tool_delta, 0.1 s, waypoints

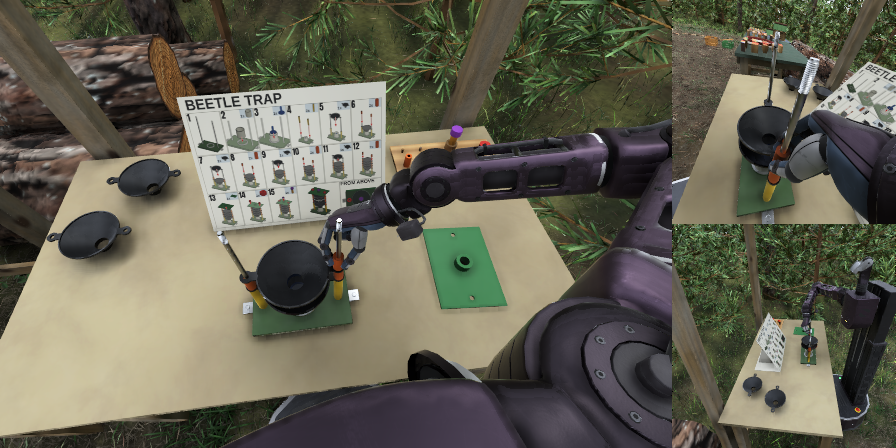R 3 457 226, -19 88 -43, -92 -1 39, 11, tips 13 27 105, 20 49 104, 6 51 105, -9 36 47, -19 35 43. Base. Camera 636, 0 84 55, 100 0 0

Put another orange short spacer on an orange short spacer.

R500500501500500500501t500498500i500502500m500502500r500499500l500500500 B500500500
